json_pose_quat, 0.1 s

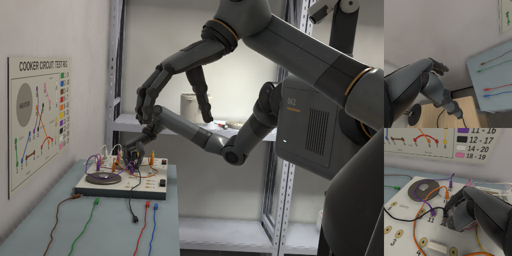R 429 -608 52, 10 55 -83, 92 -36 -13, 5, tips 14 31 123, 25 59 124, 6 45 63, -14 43 56. L 547 184 372, 0 0 -100, -100 0 0, 96, tips 17 13 122, 29 -106 123, 6 -107 125, -18 -107 121. Base. Camera 769 811 468, -37 -91 -17, -93 36 8
{"right": {"position": [0.429, -0.608, 0.052], "rotation": [0.210, -0.801, -0.524, -0.199], "gripper": 0.005, "thumb": [0.014, 0.031, 0.123], "index": [0.025, 0.059, 0.124], "middle": [0.006, 0.045, 0.063], "ring": [-0.014, 0.043, 0.056]}, "left": {"position": [0.547, 0.184, 0.372], "rotation": [0.000, 0.707, -0.707, 0.000], "gripper": 0.096, "thumb": [0.017, 0.013, 0.122], "index": [0.029, -0.106, 0.123], "middle": [0.006, -0.107, 0.125], "ring": [-0.018, -0.107, 0.121]}, "base": [0.000, 0.000, 0.000]}

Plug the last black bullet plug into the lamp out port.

{"right": {"gripper": 0.006, "thumb": [0.016, 0.031, 0.123], "index": [0.025, 0.062, 0.124], "middle": [0.006, 0.045, 0.069], "ring": [-0.014, 0.042, 0.061]}}
